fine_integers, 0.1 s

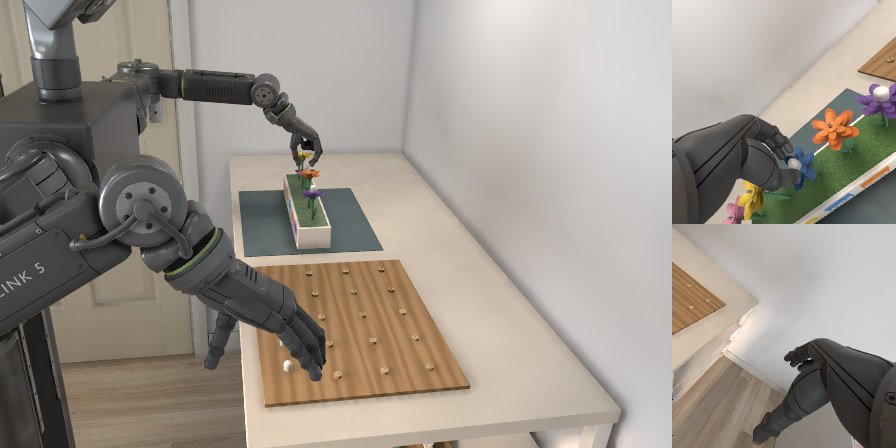R 360 -440 286, 0 0 -100, 100 0 0, 81, tips 13 -10 103, 18 89 104, 3 90 105, -11 90 102, -24 88 86. L 440 522 157, 0 0 -100, -100 -9 0, 20, tips 13 -23 105, 20 -56 105, 5 -56 105, -8 -34 56, -18 -33 49. Base. Camera 376 -924 661, 9 90 -42, 100 -8 4
35995,-43954,28631,-22198,-22203,17,8060,1253,-1035,10329,1775,8898,10428,330,8962,10528,-1055,8989,10218,-2367,8784,8576,43957,52187,15659,23227,-21132,16,1977,1254,-2332,10489,2037,-5569,10528,525,-5570,10543,-839,-3410,5574,-1830,-3308,4931,0,0,0

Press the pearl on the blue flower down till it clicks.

36010,-43944,28624,-22198,-22208,7,8060,1252,-1034,10329,1776,8898,10428,330,8961,10529,-1056,8989,10218,-2368,8783,8577,43962,52237,14983,23225,-21131,14,1990,1267,-2342,10490,1995,-5622,10504,527,-5624,10557,-840,-3411,5579,-1802,-3313,4879,3,-2,-1
